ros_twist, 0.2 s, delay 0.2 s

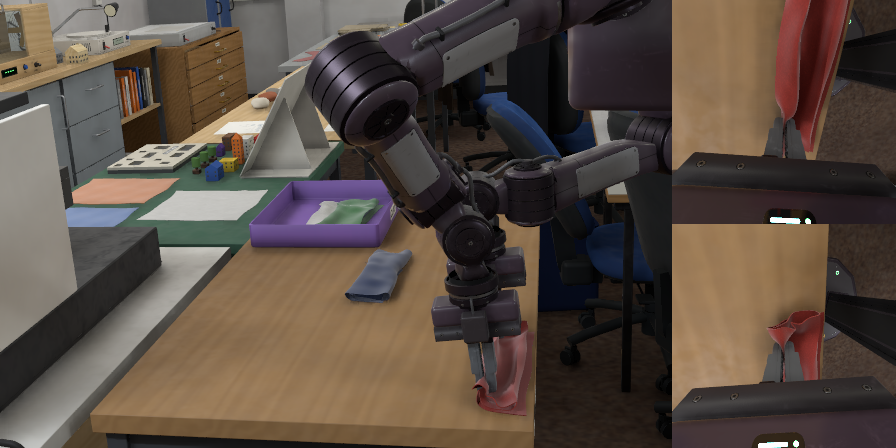R 256 3 22, -11 -2 -99, -97 -21 11, 3. L 222 177 22, -10 -3 -99, -97 -21 11, 3. Base. Camera -109 1341 618, 40 -87 -29, -91 -40 -7

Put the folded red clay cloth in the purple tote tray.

right_twist: {linear: {x: 0.011, y: 0.003, z: 0.045}, angular: {x: 0.02, y: -0.11, z: 0.00}}
right_gripper: {position: 0.000}
left_twist: {linear: {x: 0.010, y: 0.002, z: 0.046}, angular: {x: 0.03, y: -0.09, z: 0.00}}
left_gripper: {position: 0.000}
cmd_vel: {linear: {x: 0.000, y: 0.000}, angular: {z: 0.00}}
